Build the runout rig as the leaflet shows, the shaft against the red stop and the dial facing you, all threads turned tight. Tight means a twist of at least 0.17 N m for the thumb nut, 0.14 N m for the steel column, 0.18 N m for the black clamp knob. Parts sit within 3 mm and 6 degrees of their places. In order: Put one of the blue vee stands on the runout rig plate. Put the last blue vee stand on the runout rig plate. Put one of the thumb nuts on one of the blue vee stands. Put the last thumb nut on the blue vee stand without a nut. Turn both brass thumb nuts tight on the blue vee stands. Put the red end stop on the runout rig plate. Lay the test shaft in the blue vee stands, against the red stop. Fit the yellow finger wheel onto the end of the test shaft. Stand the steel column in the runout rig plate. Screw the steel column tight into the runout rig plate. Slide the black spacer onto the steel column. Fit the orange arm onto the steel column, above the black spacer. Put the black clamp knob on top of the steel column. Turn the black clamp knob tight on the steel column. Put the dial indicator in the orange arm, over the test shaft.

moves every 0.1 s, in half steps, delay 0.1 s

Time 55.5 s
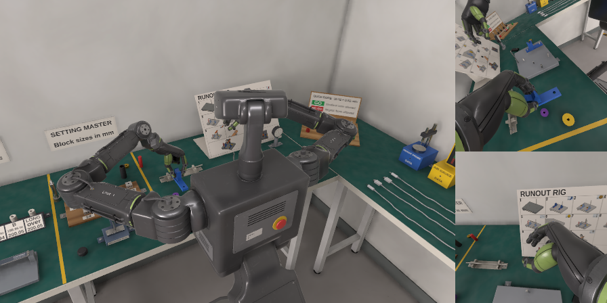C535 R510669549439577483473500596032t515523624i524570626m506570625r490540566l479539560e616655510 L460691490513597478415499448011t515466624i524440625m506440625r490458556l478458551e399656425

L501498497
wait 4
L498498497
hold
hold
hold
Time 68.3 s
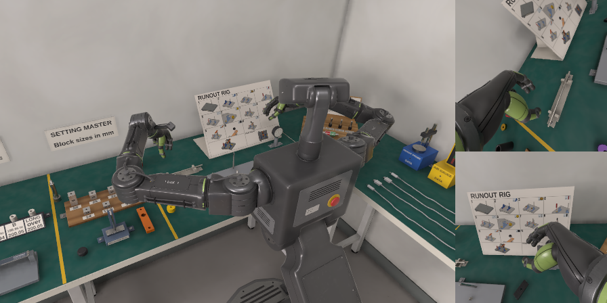C535 R555669573438577484474500597032t515523624i524570626m506570625r490540566l479539560e662655534 L440689525511599499487501401044t515482624i524424625m506424625r490460566l478461559e437653428

L403502514499458510500e500486514
L403502514499458510500
L403504514498458508500
L405504513498458508500
L417502512498462508500
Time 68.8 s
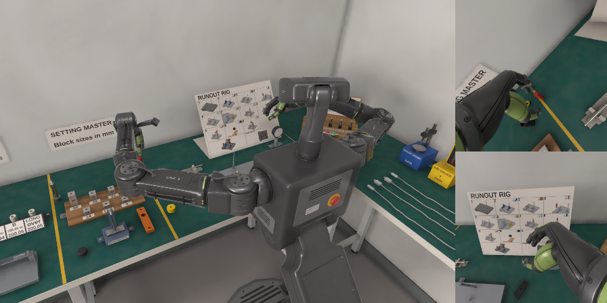C535 R555669573438577484474500597032t515523624i524570626m506570625r490540566l479539560e662655534 L412691529504600501528500404044t515482624i524424625m506424625r490460566l478461559e438651432

L430500510497468507500
L448500508499478506500
L467500505501486504500
L482500502499492503500
L493498500498496501500
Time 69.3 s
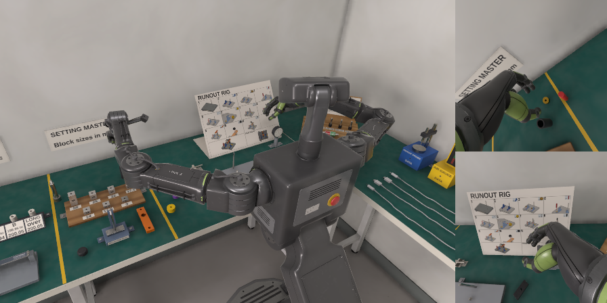C535 R555669573438577484474500597032t515523624i524570626m506570625r490540566l479539560e662655533 L397692531500600500549500413044t515482624i524424625m506424625r490460566l478461559e440650441

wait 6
L502496499
hold
hold
L503498498
L502500499
L500514500
L499532506
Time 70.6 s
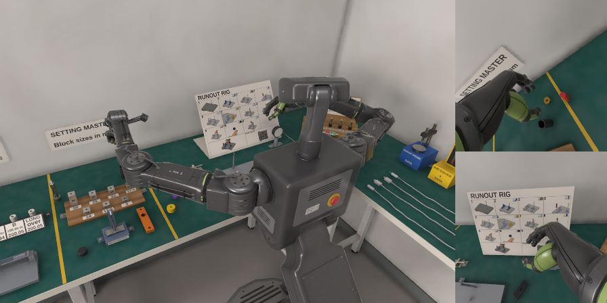C535 R555669573438577484474500597032t515523624i524570626m506570625r490540566l479539560e662655533 L396692531500600499550499413044t515482624i524424625m506424625r490460566l478461559e441650442

L497550509
L497562509e507524517
L497562507e507522514
L496556505
L499546503
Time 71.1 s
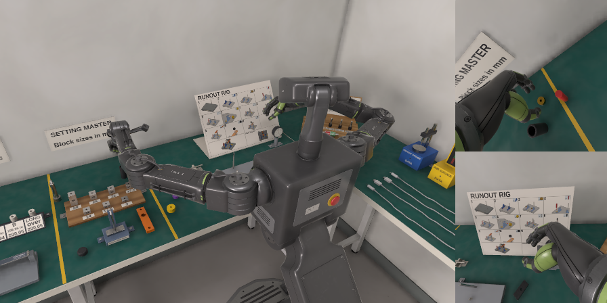C535 R555669573438577484474500597032t515523624i524570626m506570625r490540566l479539560e662655533 L395706534500600499550499413044t515482624i524424625m506424625r490460566l478461559e442655446

L502536499
L502526499
L502520499
L502512499
L501506497
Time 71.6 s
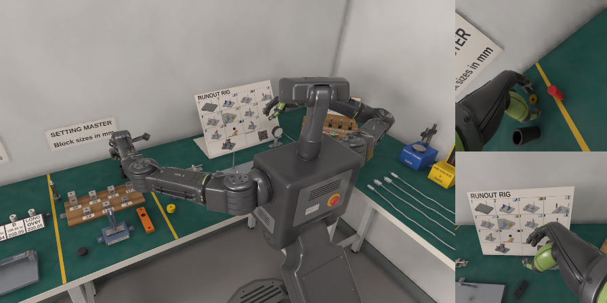C535 R555669573438577484474500597032t515523624i524570626m506570625r490540566l479539560e662655533 L394715534500600499550499413044t515482624i524424625m506424625r490460566l478461559e443660448

L502504496500500500500
hold
L501504497
Lt500501500
hold
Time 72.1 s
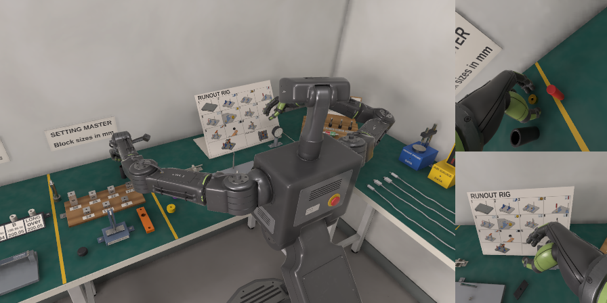C535 R556669573438577484474500597032t515523624i524570626m506570625r490540566l479539560e662655534 L394716534500600500550500413043t515482624i524424625m506424625r490460566l478461559e443661448

hold
L501500494t500495500i500505500m500505500
L503496493
L501496494
Lt500496500i500505500m500505500
Lt500497500i500505500
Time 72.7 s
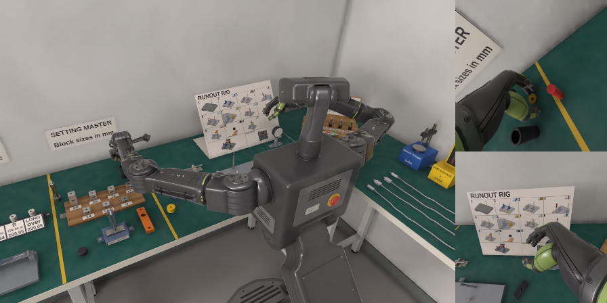C535 R555669573438577484474500597032t515523624i524570626m506570625r490540566l479539560e662655534 L394716534500600500550500413035t515478624i524428625m506428625r490460566l478461559e443660447

Lt500497500i500505500m500505500
Lt500496500i500505500m500505500
Lt500496500i500505500m500505500
Lt500496500i500505500m500505500
Lt500496500i500505500m500505500
